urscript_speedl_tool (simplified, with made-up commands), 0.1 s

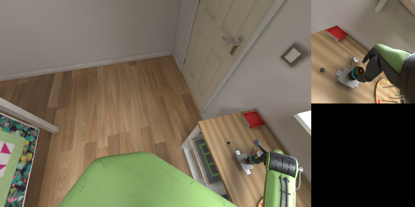R 508 656 84, 0 100 0, 96 0 27, 30, tips 13 15 125, 15 76 126, 7 44 74, -10 40 66. Base. Camera 789, 0 86 51, 100 0 0

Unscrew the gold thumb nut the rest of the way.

speedl(in_tool([0.004, -0.035, -0.004, 0.00, 0.13, 0.07]), a=5)
rq_move(185)
set_thumb([0.008, 0.016, 0.000])
set_index([0.000, -0.040, -0.005])
set_middle([0.000, 0.000, 0.000])
set_ring([0.000, 0.000, 0.000])
set_base([0.000, 0.000, 0.00])
